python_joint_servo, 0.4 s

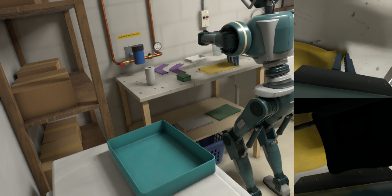R joints 88 30 -98 117 84 -87 90, 359 -84 895, 0 -7 -100, -5 -100 7, 6. L joints 86 -5 -94 68 89 -81 -108, 461 -113 895, 1 -8 -100, -3 -100 8, 11. Torso joints 378. Base. Camera -939 1078 1390, 88 -30 -38, -37 -92 -14
right.servo_j([1.534, 0.522, -1.703, 2.045, 1.472, -1.520, 1.579])
right.gripper.move(0.006)
left.servo_j([1.501, -0.084, -1.645, 1.193, 1.549, -1.406, -1.894])
left.gripper.move(0.011)
torso.move(0.378)
base.move(0.000, 0.000, 0.000)

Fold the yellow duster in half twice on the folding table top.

right.servo_j([1.532, 0.564, -1.707, 2.064, 1.467, -1.516, 1.557])
right.gripper.move(0.029)
left.servo_j([1.493, -0.125, -1.643, 1.141, 1.547, -1.410, -1.904])
left.gripper.move(0.030)
